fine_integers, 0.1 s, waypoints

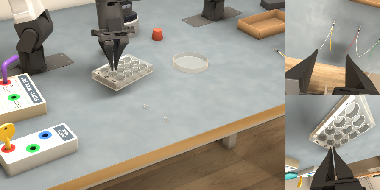R 228 -167 844, 37 -10 -92, 36 93 4, 5. L 398 295 912, -3 -1 -100, 4 100 -1, 75. Camera 1064 -676 1386, -69 49 -54, 57 82 2
22824,-16696,84412,5072,27046,-503,495,39765,29469,91216,-607,-31129,124,7500

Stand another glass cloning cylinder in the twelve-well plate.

25102,-16229,84799,2568,26424,-230,2344,39761,29445,91207,-620,-31126,124,7500
